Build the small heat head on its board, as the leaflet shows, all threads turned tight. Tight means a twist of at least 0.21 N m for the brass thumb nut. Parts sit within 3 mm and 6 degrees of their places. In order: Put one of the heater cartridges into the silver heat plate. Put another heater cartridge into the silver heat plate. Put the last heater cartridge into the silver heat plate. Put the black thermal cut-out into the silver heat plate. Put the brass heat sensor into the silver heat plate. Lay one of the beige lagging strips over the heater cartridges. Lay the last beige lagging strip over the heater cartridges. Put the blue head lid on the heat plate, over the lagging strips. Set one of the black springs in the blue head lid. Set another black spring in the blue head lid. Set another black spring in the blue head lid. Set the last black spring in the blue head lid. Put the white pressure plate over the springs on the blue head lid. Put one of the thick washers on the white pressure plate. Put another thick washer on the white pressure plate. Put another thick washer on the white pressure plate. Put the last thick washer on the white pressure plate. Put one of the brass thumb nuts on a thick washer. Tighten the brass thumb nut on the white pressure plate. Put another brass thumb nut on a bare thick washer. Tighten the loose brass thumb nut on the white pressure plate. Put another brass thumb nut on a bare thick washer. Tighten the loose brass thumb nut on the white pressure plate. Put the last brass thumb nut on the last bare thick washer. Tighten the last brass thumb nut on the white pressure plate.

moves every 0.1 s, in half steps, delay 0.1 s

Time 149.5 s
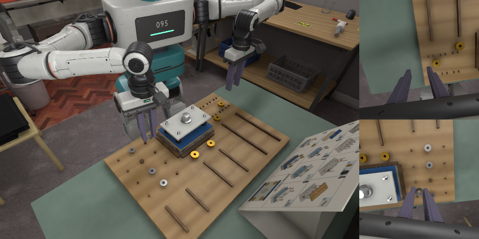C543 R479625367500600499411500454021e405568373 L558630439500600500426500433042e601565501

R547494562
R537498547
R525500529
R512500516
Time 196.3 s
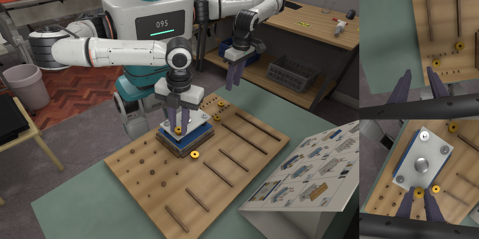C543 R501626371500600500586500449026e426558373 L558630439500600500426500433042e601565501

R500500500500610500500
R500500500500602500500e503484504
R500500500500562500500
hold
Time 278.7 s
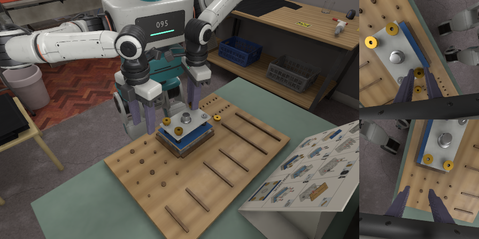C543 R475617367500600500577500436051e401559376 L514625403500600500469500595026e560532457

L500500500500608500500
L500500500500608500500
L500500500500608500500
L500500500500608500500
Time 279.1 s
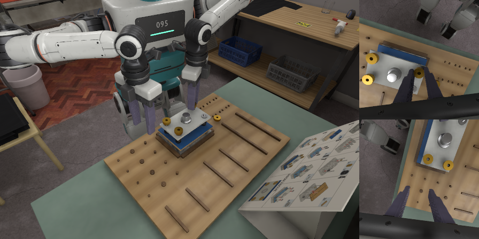C543 R475617367500600500577500436051e401559376 L514626403500600500537500593026e565538455

L500500500500610500500
L500500500500610500500
L500500500500608500500e509520495
L500500500500608500500
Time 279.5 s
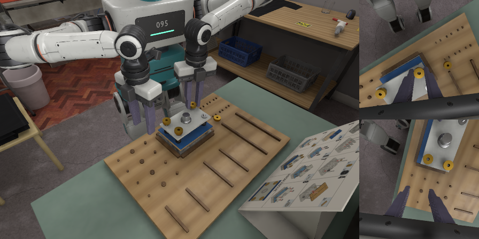C543 R475617367500600500577500436051e401559376 L514626403500600500597500525026e568545453

L500500500500608500500
L500500500500610500500
L500500500500610500500
L500500500500608500500
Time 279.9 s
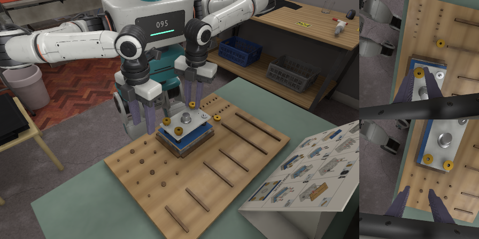C543 R475617367500600500577500436051e401559376 L514626403500600500584500445026e570550452

L500500500500608500500e502514496
L500500500500610500500
L500500500500610500500
L500500500500608500500
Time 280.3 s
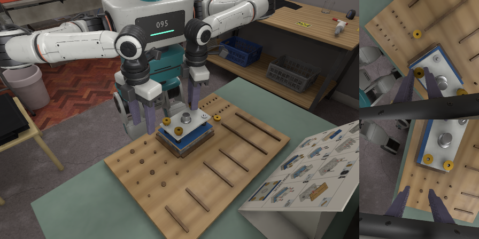C543 R475618367500600500577500436051e401559376 L514626403500600500515500401026e571554451

L500500500500608500500
L500500500500610500500
L500500500500610500500e499508496
L500500500500608500500
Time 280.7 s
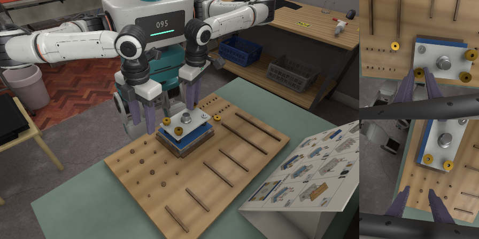C543 R475617367500600500577500436051e401559376 L514626403500600500446500416026e572559451

L500500500500608500500
L500500500500608500500
L500500500500610500500
L500500500500610500500
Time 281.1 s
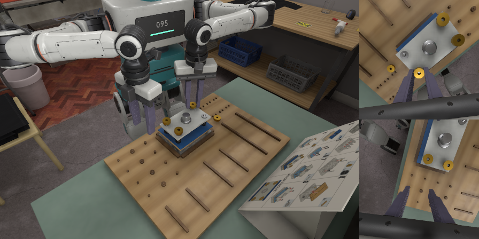C543 R475618367500600500577500436051e401559376 L514626403500600500400500494026e573561450

L500500500500608500500
L500500500500584500500
L500500500500540500500
hold
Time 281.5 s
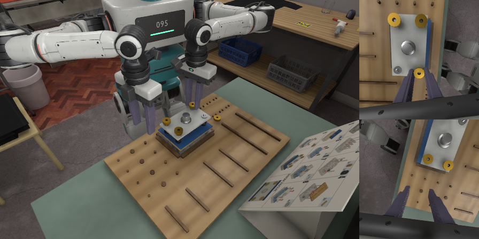C543 R475617367500600500577500436051e401559376 L514626403500600500424500565026e573564449

hold
L500500500500500500510
L500500500500500500508
hold
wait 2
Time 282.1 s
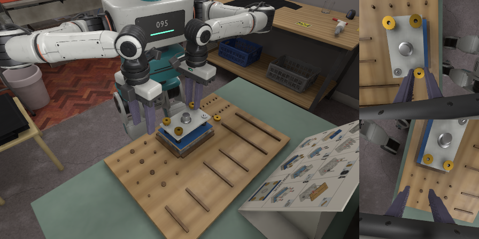C543 R475617367500600500577500436051e401559376 L514626403500600500427500568030e573565449

hold
L500500500500492500500
L500500500500456500500e500490502
L500500500500418500500
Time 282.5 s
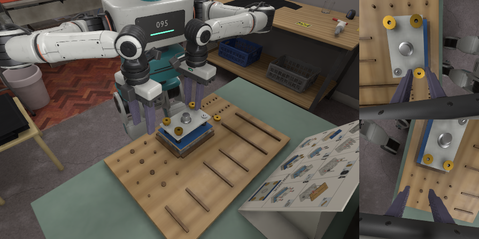C543 R475617367500600500577500436051e401559376 L514626403500600500425500566034e573564449

L500500500500402500500
L500500500500398500500
L500500500500398500500
L500500500500398500500e496482501
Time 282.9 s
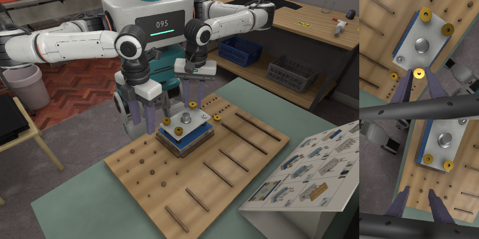C543 R475617367500600500577500436051e401559376 L514626403500600500401500513034e573562450

L500500500500398500500
L500498500500398500500
L500500500500398500500
L500500500500398500500
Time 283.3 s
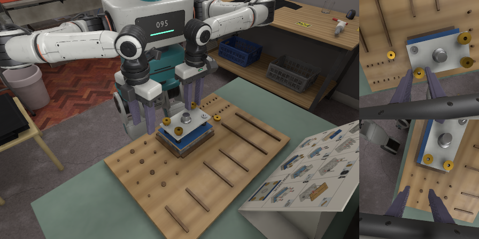C543 R475617367500600500577500436051e401559376 L514626403500600500427500431034e572559450

L500500500500398500500
L500500500500398500500e499480506
L500500500500398500500
L498500500498398500500
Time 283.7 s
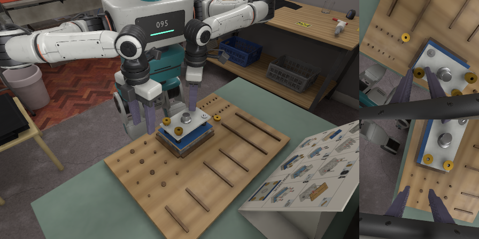C543 R475617367500600500577500436051e401559376 L514626403500600501497501400034e571555451

L500500500498396500500
L500498500500398500500
L500500500500398500500e493478505
L498500500500398500500
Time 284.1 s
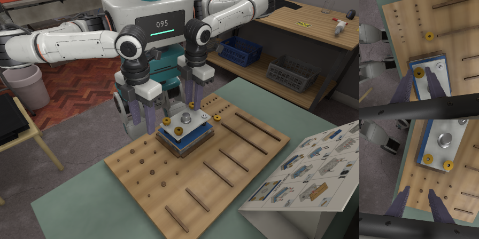C543 R475617367500600500577500436051e401559376 L514626403500600500569500427034e571552452

L500500500500398500500
L500500500498398500500
L500500500498398500500
L500500500500398500500e489472507
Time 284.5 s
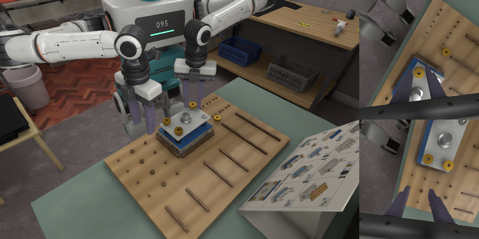C543 R475617367500600500577500436051e401559376 L514626402500600500599500488034e569547453

L500500500500398500500
L500500500500398500500
L500500500500398500500
L500498500500398500500
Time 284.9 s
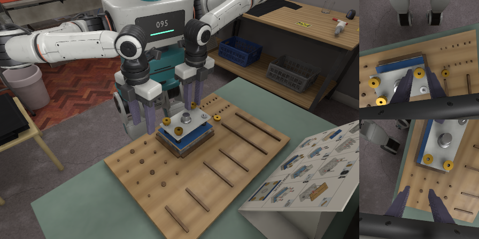C543 R475617367500600500577500436051e401559376 L514626403500600500573500569034e566541454

L500498500500398500500
L500500500500404500500
L500500500500440500500
L500500500
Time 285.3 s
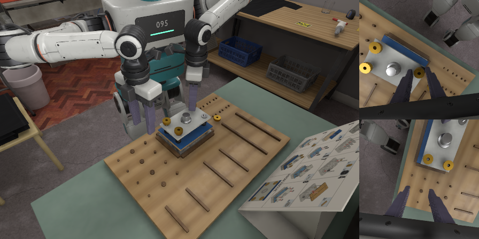C543 R475617367500600500577500436051e401559376 L514626403500600500505500600034e563536455

L502500500500498500500
L500500500500500500484
L500500500
hold
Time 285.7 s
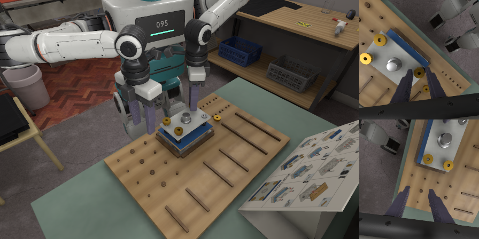C543 R475617367500600500577500436051e401559376 L514626403500600500496500600034e563535455

hold
hold
hold
L500500500500508500492
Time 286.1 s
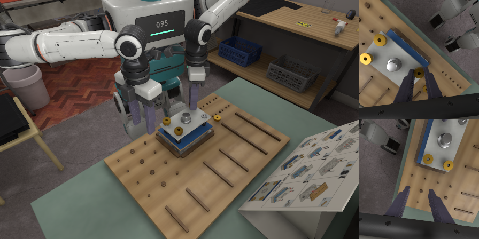C543 R475617367500600500577500436051e401559376 L514626403500600500496500600026e563535455

L500500500500544500500
L500500500500582500500e511516495
L500500500500598500500
L500500500500600500500
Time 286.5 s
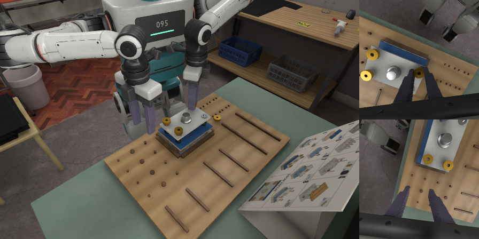C543 R475617367500600500577500436051e401559376 L514626403500600500528500596025e564537455

L500500500500600500500
L500500500500602500500
L500500500500602500500
L500500500500600500500
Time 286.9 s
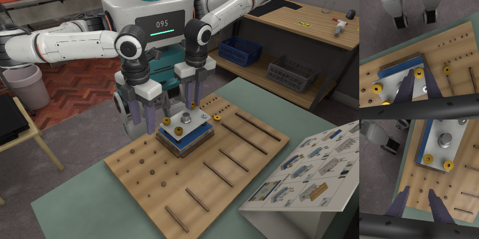C543 R475617367500600500577500436051e401559376 L514626403500600500592500540025e568543454

L500500500500600500500
L500500500500602500500
L500500500500602500500e504514497
L500500500500600500500
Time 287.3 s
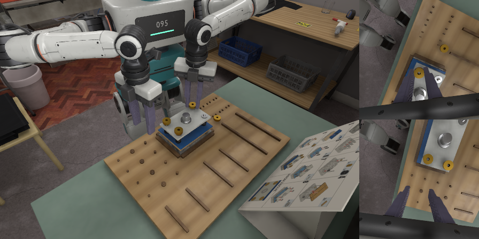C543 R475617367500600500577500436051e401559376 L514626403500600500593500464025e570549452

L500500500500600500500
L500500500500602500500
L500500500500602500500
L500500500500600500500
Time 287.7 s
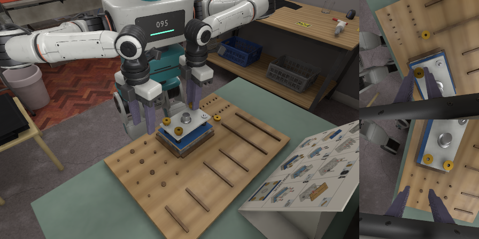C543 R475618367500600500577500436051e401559376 L514626403500600500542500409025e571553452

L500500500500600500500
L500500500500602500500e502510498
L500500500500602500500
L500500500500602500500
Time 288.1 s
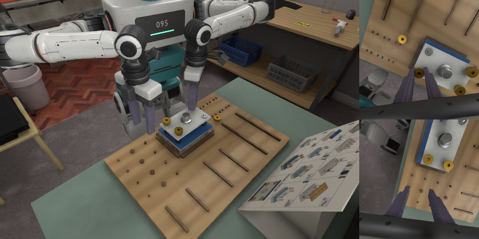C543 R475617367500600500577500436051e401559376 L514626403500600500466500406025e572556451

L500500500500602500500
L500500500500598500500
L500500500500586500500
L500500500500570500500
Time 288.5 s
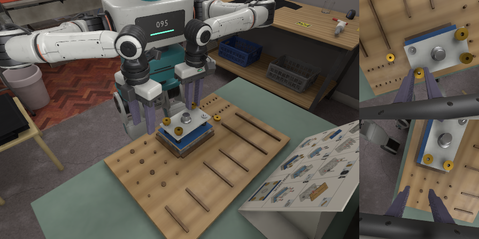C543 R475617367500600500577500436051e401559376 L514626403500600500412500453025e572560450

L500500500500554500500
L500500500500542500500
L500500502500530500500
L500500502500520500500
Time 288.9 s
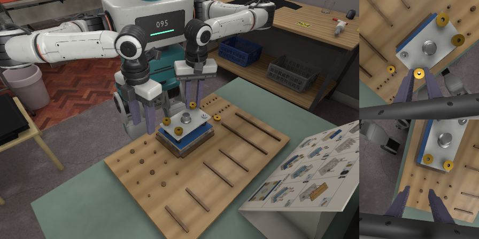C543 R475617367500600500577500436051e401559376 L514626402500600500401500487027e573562450

hold
L500500500
hold
hold
L500500500500502500512
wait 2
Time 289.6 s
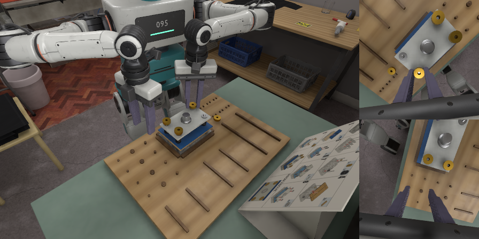C543 R475617367500600500577500436051e401559376 L514626403500600500400500492027e573562450

hold
L500492500
L500478500
L506464501
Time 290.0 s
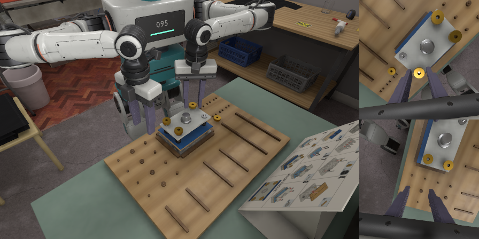C543 R475618367500600500577500436051e401559376 L514625403500600500400500493039e573562450

L518456504
L537468507500500500504e519480523
L561492510
L575520513
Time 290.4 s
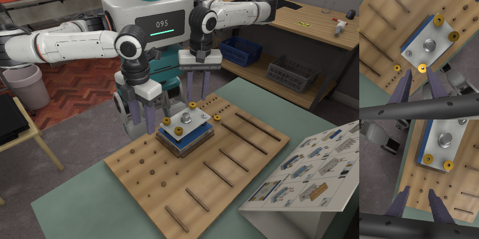C543 R475617367500600500577500436051e401559376 L517618403500600500400500493039e575558453

L577548514
L565566512
L551572508
L536564504
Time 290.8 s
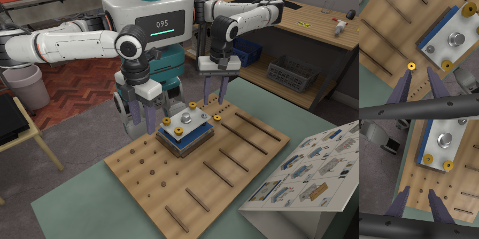C543 R475617367500600500577500436051e401559376 L533624406499600500400499493043e585564462

L522548505
L510528503
L504512500
hold
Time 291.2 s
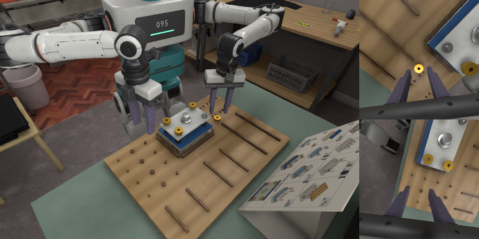C543 R475617367500600500577500436051e401559376 L540637407500600500400500493043e588570465

hold
hold
L500508500
L500520500
L500530500
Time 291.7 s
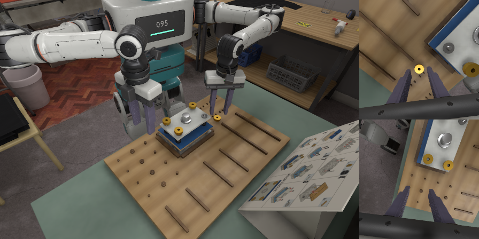C543 R475617367500600500577500436051e401559376 L540638407500600500400500493043e588570465

L500532500
L500528500
L500520500
L500510500
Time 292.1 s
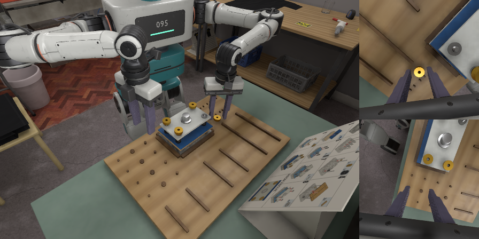C543 R475617367500600500577500436051e401559376 L540645407500600500400500493043e588573465

hold
hold
L500500500500500500480
hold
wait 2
